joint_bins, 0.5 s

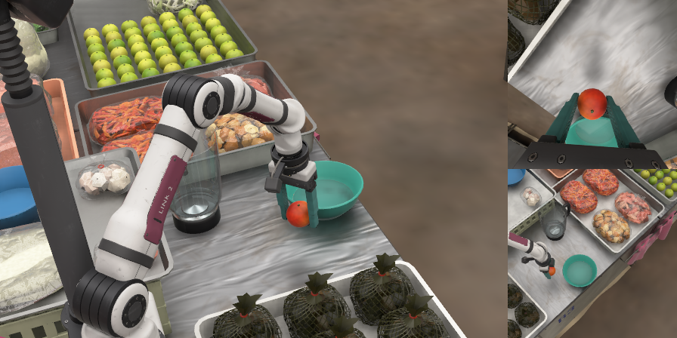R joints -40 44 86 -13 52 -16, 376 313 84, 7 7 -100, -67 74 0, 51. Camera 35 -783 1000, 19 80 -57, 95 -29 -10

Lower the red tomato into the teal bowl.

121 176 33 119 148 132 157
